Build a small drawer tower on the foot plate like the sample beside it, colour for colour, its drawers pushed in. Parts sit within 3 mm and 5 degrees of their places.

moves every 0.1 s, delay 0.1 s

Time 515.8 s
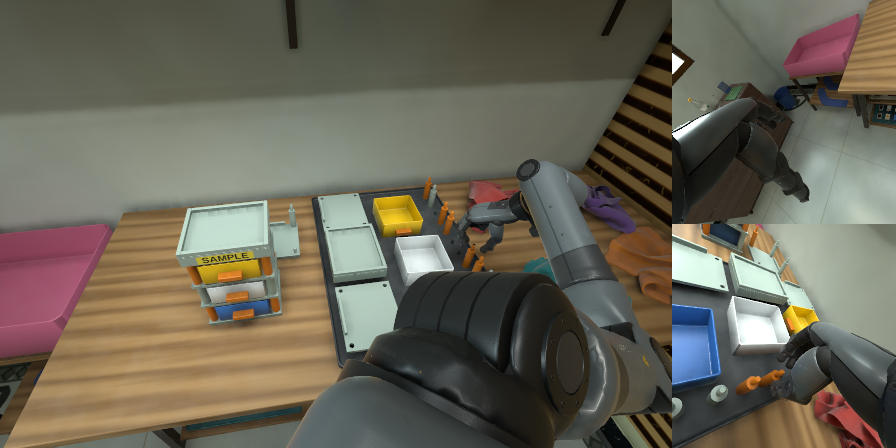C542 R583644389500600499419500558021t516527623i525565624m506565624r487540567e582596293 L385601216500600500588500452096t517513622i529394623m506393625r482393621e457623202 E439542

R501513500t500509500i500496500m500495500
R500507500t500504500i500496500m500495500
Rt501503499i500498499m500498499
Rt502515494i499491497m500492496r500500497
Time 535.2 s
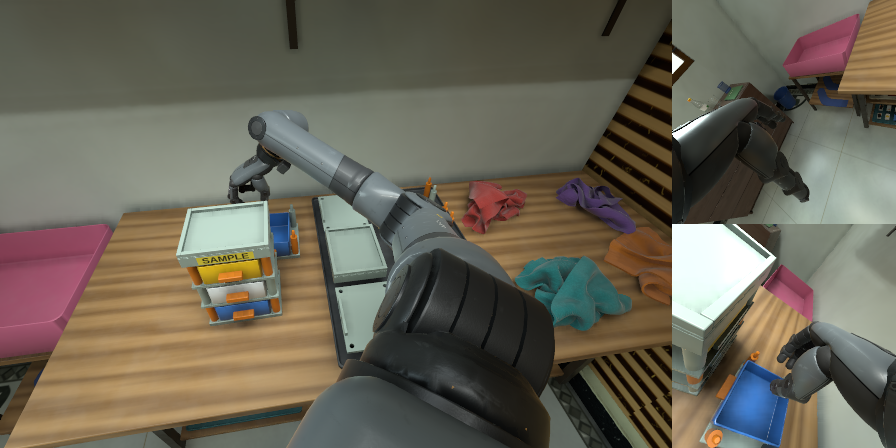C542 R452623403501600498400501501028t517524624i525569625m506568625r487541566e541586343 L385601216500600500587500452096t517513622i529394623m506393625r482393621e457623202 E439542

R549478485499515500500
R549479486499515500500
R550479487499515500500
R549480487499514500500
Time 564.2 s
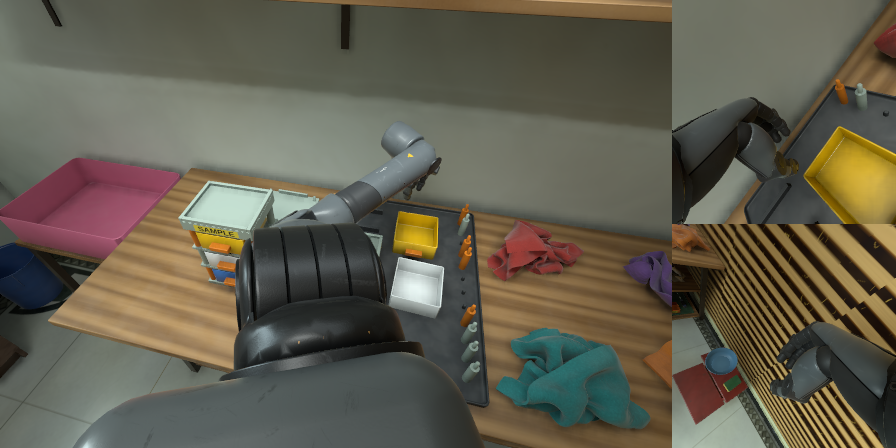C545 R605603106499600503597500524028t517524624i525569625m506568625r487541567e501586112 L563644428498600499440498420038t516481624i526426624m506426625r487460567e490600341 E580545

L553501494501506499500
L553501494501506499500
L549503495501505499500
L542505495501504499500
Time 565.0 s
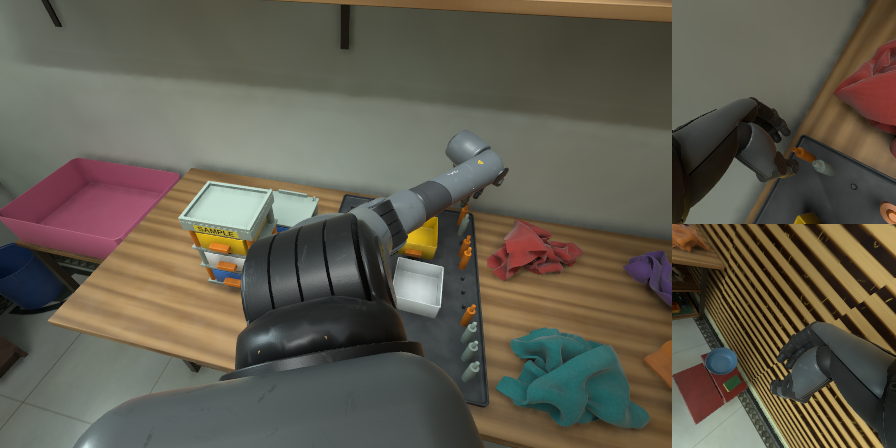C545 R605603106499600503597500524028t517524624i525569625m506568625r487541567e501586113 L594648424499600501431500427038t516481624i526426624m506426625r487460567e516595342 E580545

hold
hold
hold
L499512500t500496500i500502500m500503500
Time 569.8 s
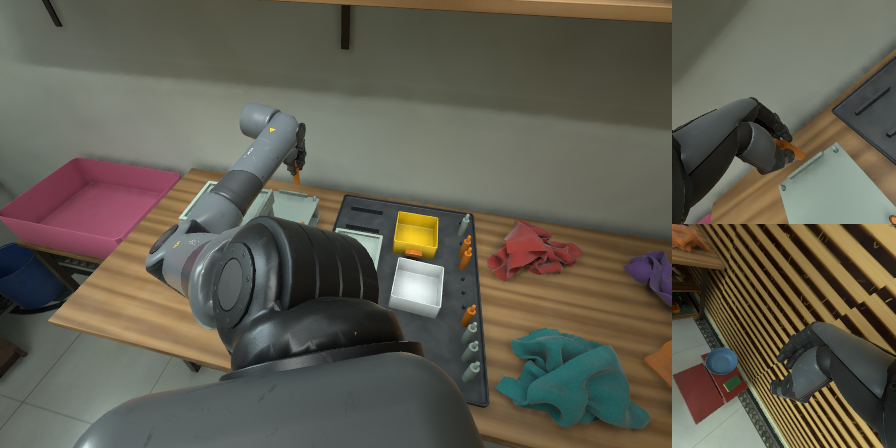C545 R605603106499600503597500524028t517524624i525569625m506568625r487541567e501586113 L466631437500600504469504405008t517465623i525440624m506440624r486457557e446591324 E580545

L458506505501496501500
L468512504501497500500t503476490i499513495m500512494
L481514501500498500500t504473488i499515494m500514493
L493512500t504474489m500513494
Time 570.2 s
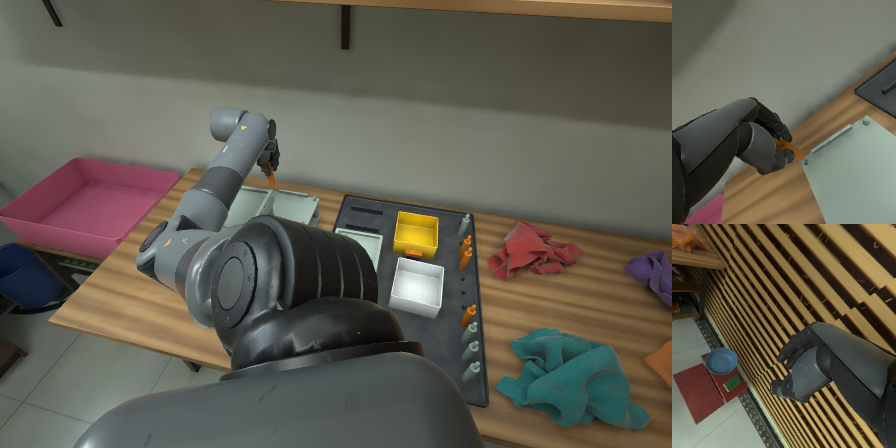C545 R605603106499600503597500524028t517524624i525569625m506568625r487541567e501586112 L452635439499600504474504404008t517465622i525440624m506440624r486457557e445590324 E580545

L498508500t503477491i499513496m500512495
Lt503481493i499511497m500510496
Li499511496
Lm500510495
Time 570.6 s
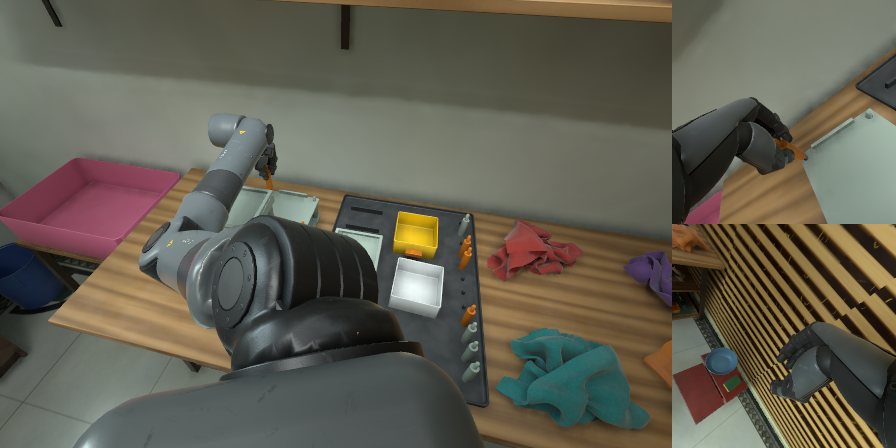C545 R605603106499600503597500524028t517524624i525569625m506568625r487541567e501586113 L451637439499600504474504403008t517465623i525439624m506440624r486457557e445590324 E580545

hold
hold
L500501500
L500502500
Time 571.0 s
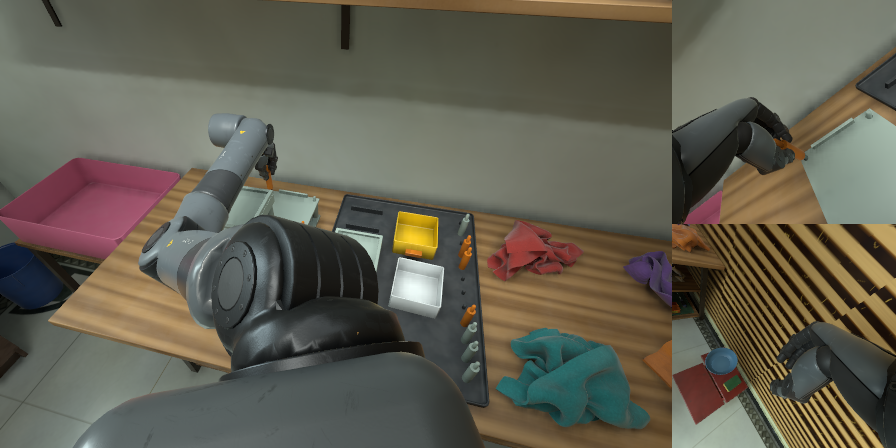C545 R605603106499600503597500524028t517524624i525569625m506568625r487541567e501586112 L451638439499600504474504403008t517465623i525440624m506441624r486457557e445590324 E580545

L500504500
L500505500
L500505500
L501505500
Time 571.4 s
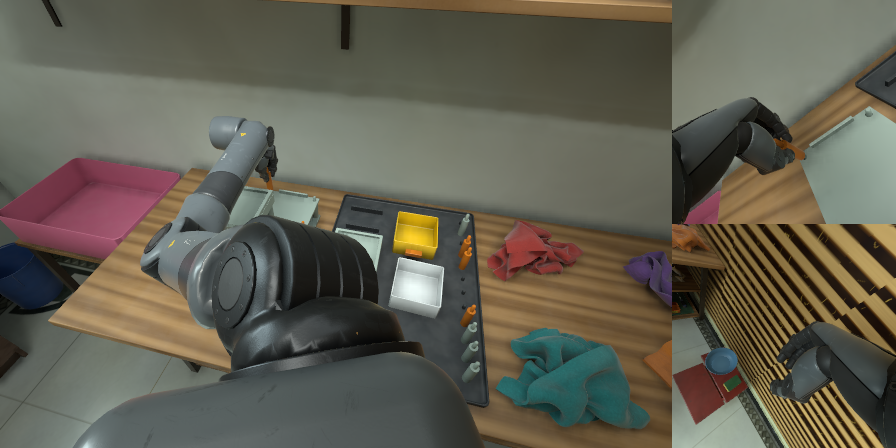C545 R605603106499600503597500524028t517524624i525569625m506568625r487541567e501586112 L451639439499600504474504403008t517465623i525440624m506441624r486457557e445591325 E580545

L501505500
L500505500
L500505500
L500505500
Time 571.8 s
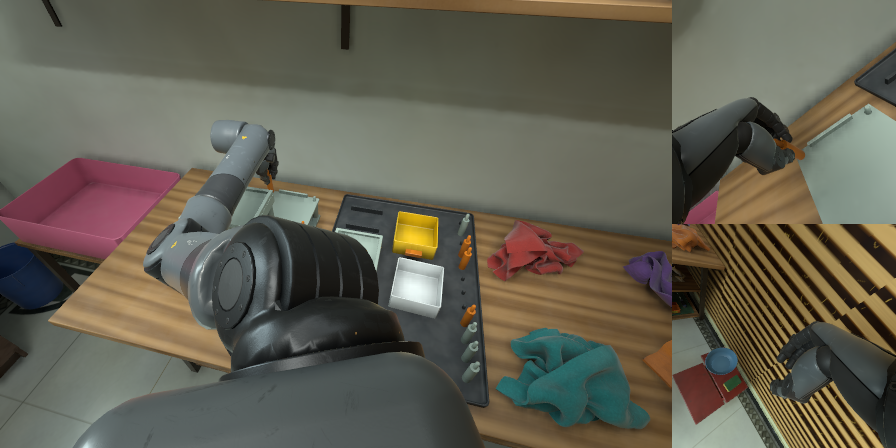C545 R605603106499600503597500524028t517524624i525569625m506568625r487541567e501586112 L451642439499600504474504404008t517465623i525440624m506441624r486457557e446591325 E580545

L500504500
hold
Lt502479492i499512496m500510495
Lt502480492i499511496
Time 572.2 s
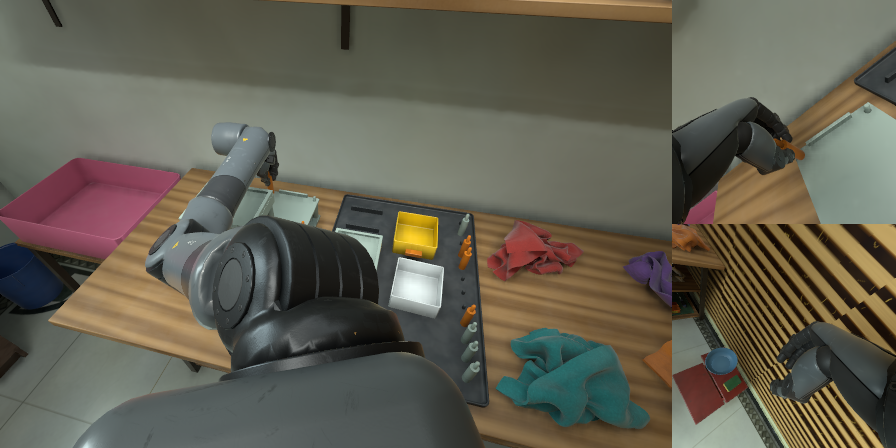C545 R605603106499600503597500524028t517524624i525569625m506568625r487541567e501586113 L451643439499600504474504404008t517465623i525440624m506441624r486457557e446592325 E580545

hold
Lt501490497i500506498m500505498
L499500500t501500500i500501500m500501500
Lt500501500i500499500m500499500
L500499500t500501500i500498500m500498500
Lt500501500i500498500m500498500
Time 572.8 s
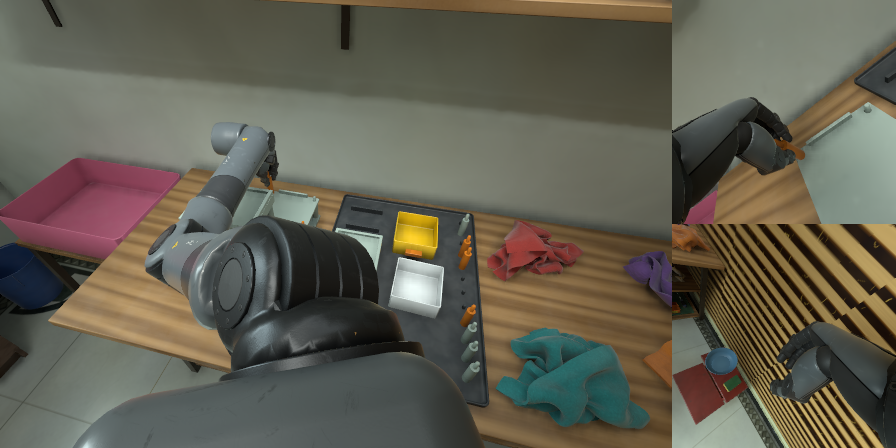C545 R605603106499600503597500524028t517524624i525569625m506568625r487541567e501586113 L451642439499600504474504403012t517467623i525438624m506439624r486457557e446592325 E580545

L500498501t500502500i500497500m500497500
L500492501t500510500i501491500m500490500r500501504
L500481500t500512500i501489500m500488500r500502506
L502474499i501492500m500491500r500503507
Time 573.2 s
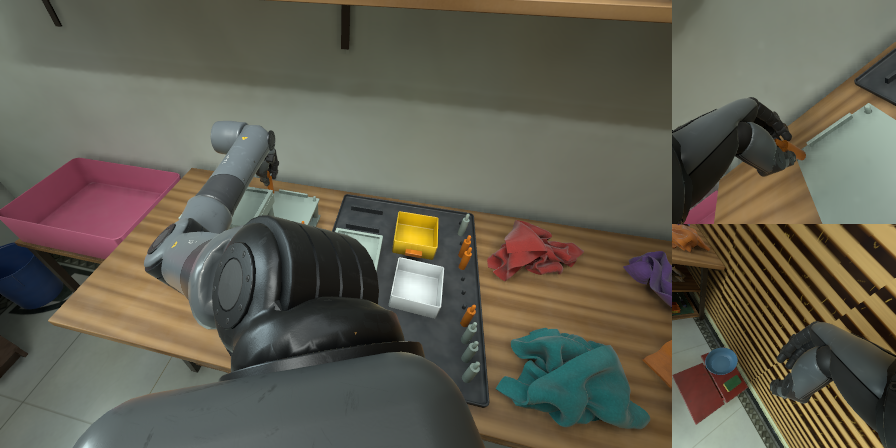C545 R605603106499600503597500524028t517524624i525569625m506568625r487541567e501586112 L451640439499600504474504403023t517472623i525432624m506433624r487458558e445590324 E580545

L505472499500502500500r500502506
L513478498500504500500
L526486496500505500500r500500503
L539495493499507500500
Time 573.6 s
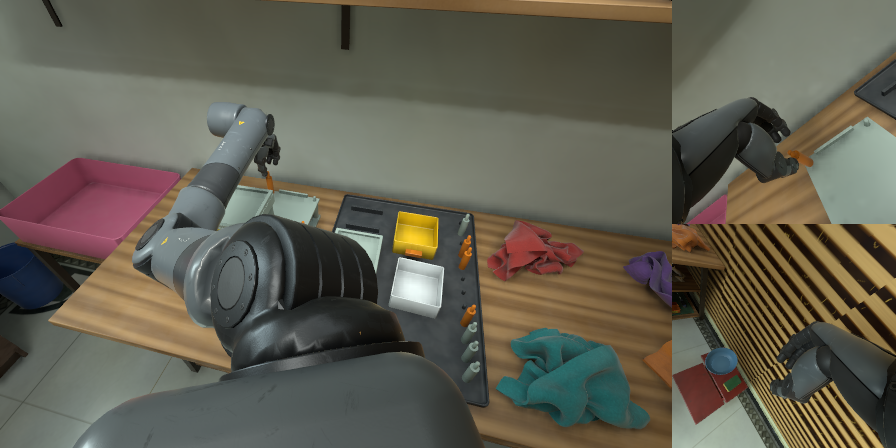C545 R605603106499600503597500524028t517524624i525569625m506568625r487541567e501586113 L455629438499600505471504405036t517480623i526426624m506427624r487460565e444589324 E580545

L549502492499509500500
L554506491500510500500
L554507490500511500500
L553507490499511500500
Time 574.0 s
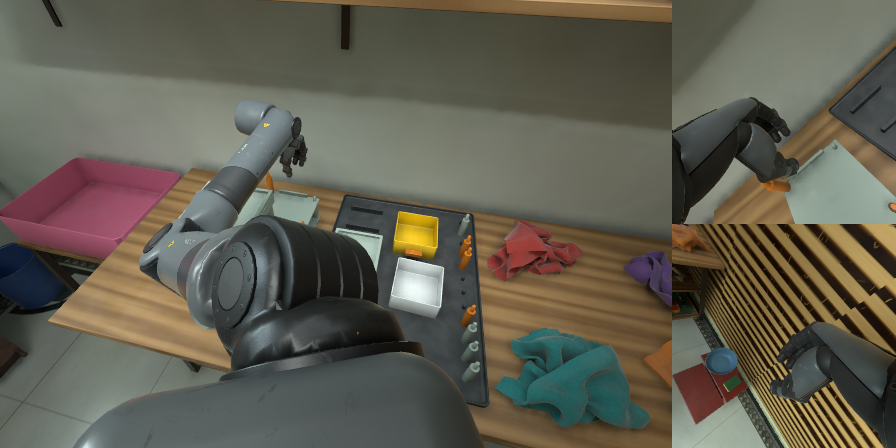C545 R605603106499600503597500524028t517524624i525569625m506568625r487541567e501586112 L477630434499600504458504409037t517480623i526426624m506427624r487460567e446592324 E580545

L554506491499511500500e509503508
L555506491500512500500
L554507490500512499500
L554506491499512499500
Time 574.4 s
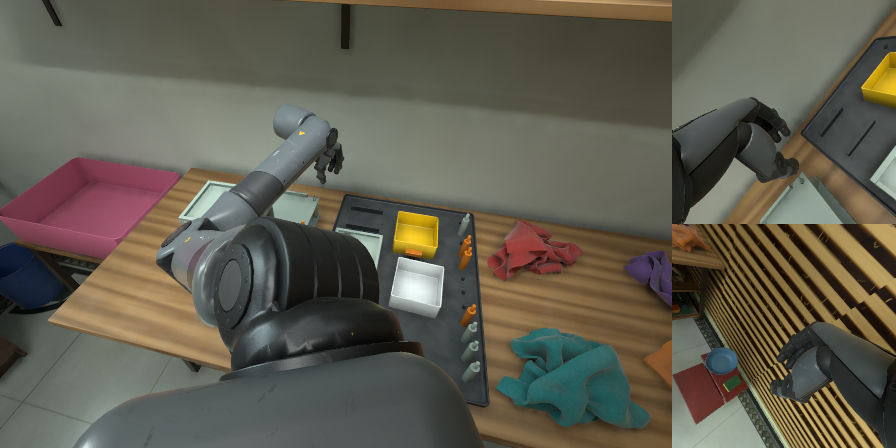C545 R605603106499600503597500524028t517524624i525569625m506568625r487541567e501586112 L501633430499600504442503418037t517480623i526426624m506427624r487460567e451594328 E580545

L554506491499512500500
L553507491500512500500
L554507490500513500500
L554506490499513500500
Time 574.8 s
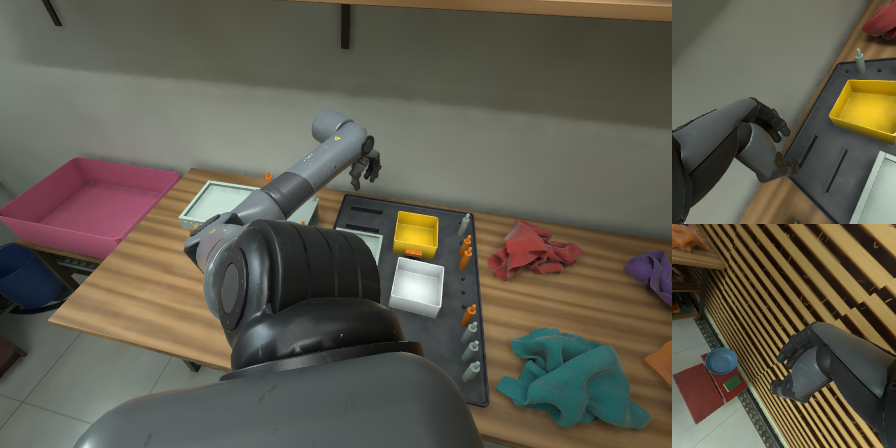C545 R605603106499600503597500524028t517524624i525569625m506568625r487541567e501586112 L524636426500600503428502430037t517480623i526426624m506427624r487460567e460595334 E580545

L553506491499512500500
L553506491500512500500
L554507490500512500500
L554507490500511499500
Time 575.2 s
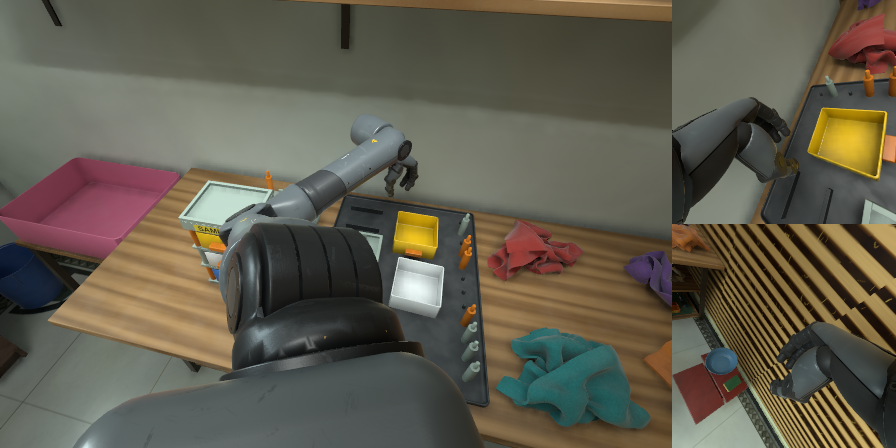C545 R605603106499600503597500524028t517524624i525569625m506568625r487541567e501586112 L548639422500600502416501445037t517480623i526426624m506427624r487460567e473595340 E580545

L554506491500511499500
L554506490500511500500
L554506490500510500500
L551508491500509500500
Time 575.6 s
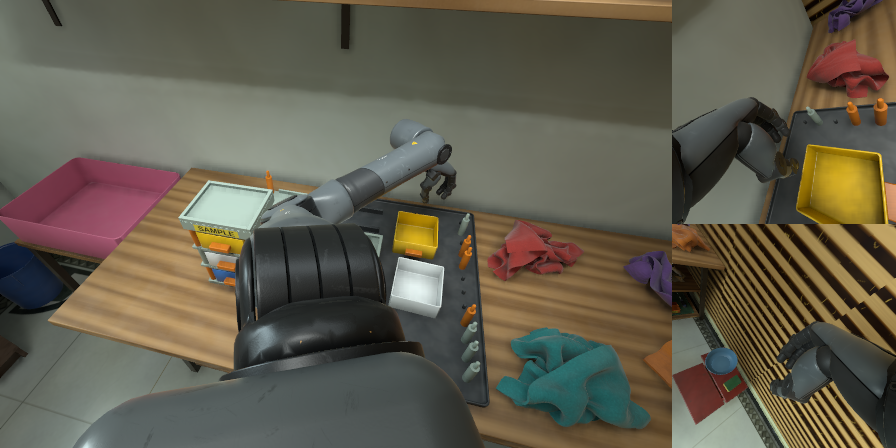C545 R605603106499600503597500524028t517524624i525569625m506568625r487541567e501586112 L572642418500600502408501460037t517480623i526426624m506427624r487460567e490594345 E580545

L546509492500508500500
L536511493500507500500
L522514496500505500500
L509511498
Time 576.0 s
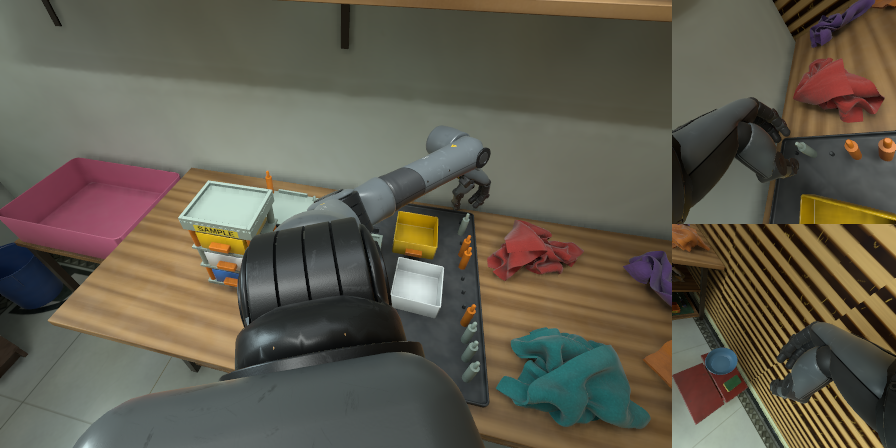C545 R605603106499600503597500524028t517524624i525569625m506568625r487541567e501586112 L590646414499600502404500471037t517480623i526426624m506426624r487460567e505593346 E580545

L502505499
L500501500500500499500
hold
hold
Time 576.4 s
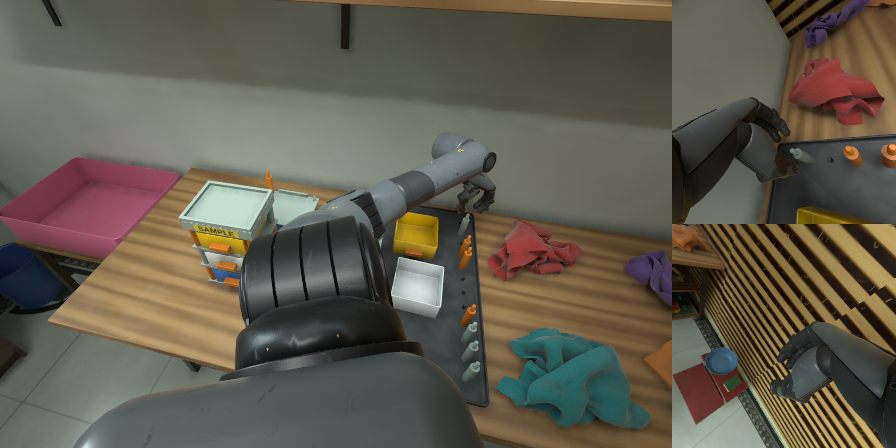C545 R605603106499600503597500524028t517524624i525569625m506568625r487541567e501586112 L591648414500600502404500472037t517480623i526426624m506426624r487460567e506593345 E580545

hold
L500511500t500496500i500505500m500505500
L500522500t500490500i499510500m500510500
L500525500t500489500i499511500m500511500
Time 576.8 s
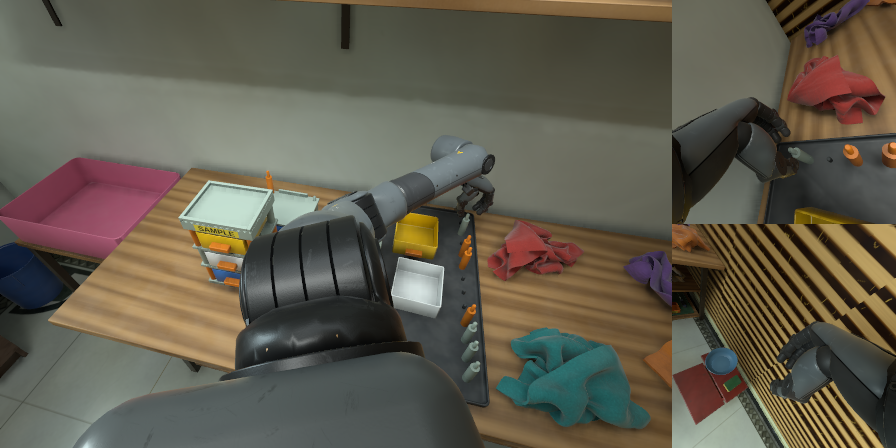C545 R605603106499600503597500524028t517524624i525569625m506568625r487541567e501586113 L592653414500600502404500472029t517477623i526431625m506431624r487460567e508594344 E580545

L500520500t500490500i499512500m500511500
L500513500t500491500i500505500m500504500
L499507500t500496500i500505500m500504500
Lt500497499i500503499m500502499
